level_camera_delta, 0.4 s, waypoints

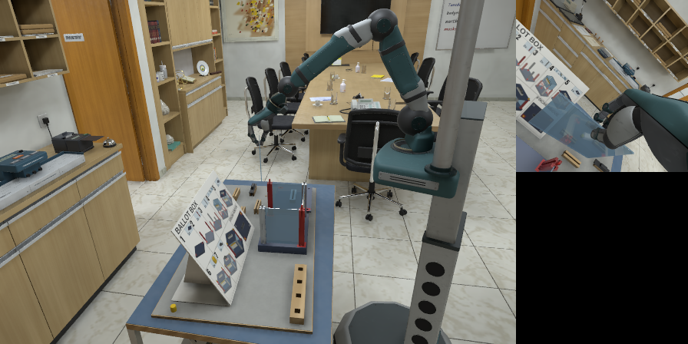R -17 436 1248, -1 100 1, -99 -1 16, 0, tips 15 37 124, 26 48 123, 4 52 125. Base. Camera 807, -2 41 91, 100 4 0

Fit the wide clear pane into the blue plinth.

R558512449494499499501t505525489i493487493m501490494 B500500500
